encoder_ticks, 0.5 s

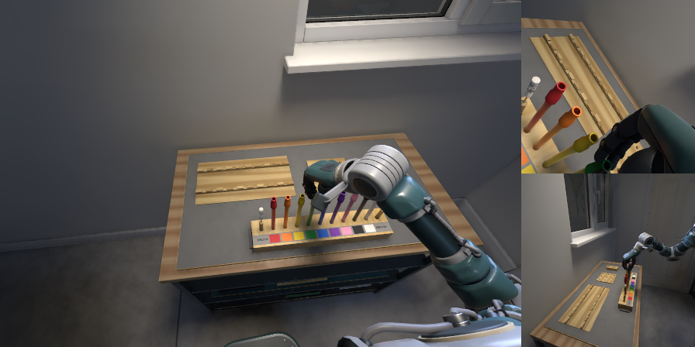R joints 3 49 -6 135 44 -85 15, 415 -210 212, -2 -7 -100, 93 36 -4, 5, tips 16 36 124, 23 56 125, 7 56 125, -10 43 56, -22 42 51. Torso joints 822. Base. Head -10 52. Camera 126 -18 716, 61 -11 -79, -17 -98 0
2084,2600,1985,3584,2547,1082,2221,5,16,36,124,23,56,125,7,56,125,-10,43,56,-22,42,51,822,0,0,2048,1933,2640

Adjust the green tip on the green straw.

2086,2645,1997,3551,2674,1141,2061,0,16,47,120,22,51,123,6,50,122,-11,42,56,-22,42,51,822,0,0,2048,1934,2640
